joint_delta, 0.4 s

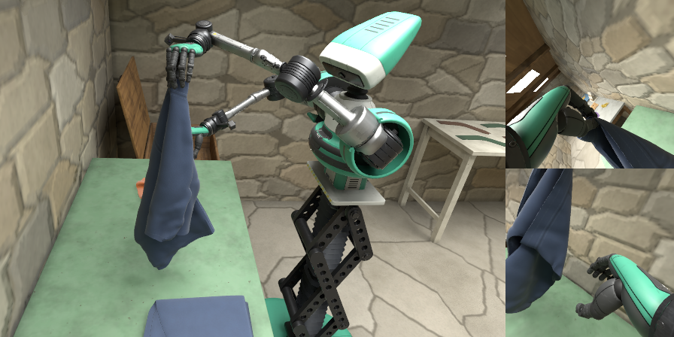R joints 65 69 -84 110 -164 5 -102, 532 -146 1131, 37 52 -77, 77 29 57, 63, tips 15 8 124, 21 86 126, 4 86 126, -13 86 122, -28 88 109. L joints 125 -11 -116 43 63 -115 83, 569 87 1459, 15 57 -81, -44 -69 -57, 0, tips 16 -37 126, 21 -51 126, 7 -49 126, -12 -47 122, -28 -49 109. Torso joints 428. Base. Camera 566 1079 1750, -21 -86 -47, -98 18 11

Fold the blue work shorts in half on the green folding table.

R498500502502499501500501t500499500i500500500m500500500r500500500l501500500 L448385428261502506415500t505457476i498525488m497512493r500499500l500500500 B500500500
